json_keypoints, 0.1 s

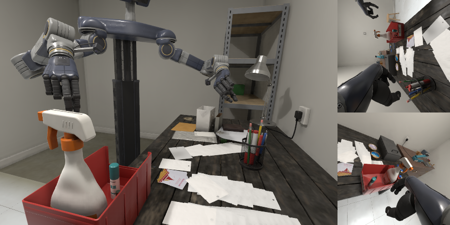R 551 -324 243, 0 0 -100, 100 1 0, 42, tips 15 19 125, 24 75 125, 6 75 125, -10 41 66, -22 39 59. L 599 247 241, 69 20 -69, -26 97 2, 14, tips 15 -26 125, 15 -67 125, 6 -44 74, -10 -40 66, -22 -40 60. Camera 1085 -314 338, -85 47 -22, 48 88 2
{"right": {"points": [550.1, -324.0, 363.0, 519.8, -324.3, 242.9, 581.5, -323.9, 243.2], "thumb": [15.3, 18.7, 124.9], "index": [24.1, 75.2, 125.4], "middle": [6.5, 75.5, 125.3], "ring": [-9.8, 40.5, 66.0], "little": [-21.5, 39.3, 59.4]}, "left": {"points": [516.3, 223.6, 324.7, 595.0, 263.7, 241.7, 603.7, 230.9, 241.0], "thumb": [15.3, -26.4, 124.6], "index": [14.9, -67.0, 125.5], "middle": [6.1, -43.6, 74.3], "ring": [-9.6, -39.9, 66.2], "little": [-21.5, -39.5, 59.8]}}

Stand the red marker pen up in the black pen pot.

{"done": true}
